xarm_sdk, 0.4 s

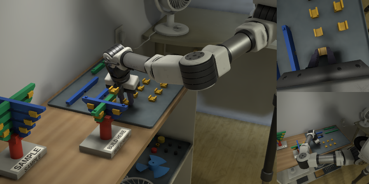R 696 -92 22, -14 -35 -93, -92 39 0, 25. Base. Camera 647 1374 814, 0 -89 -46, -100 -1 1
arm.set_servo_cartesian([695.5, -91.6, 21.6, -179.8, -22.0, -113.0])
arm.set_gripper_position(195)
base.move(0.0, 0.0, 0.0)

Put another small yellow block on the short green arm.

arm.set_servo_cartesian([695.7, -90.9, 42.6, -179.7, -22.0, -113.1])
arm.set_gripper_position(1)
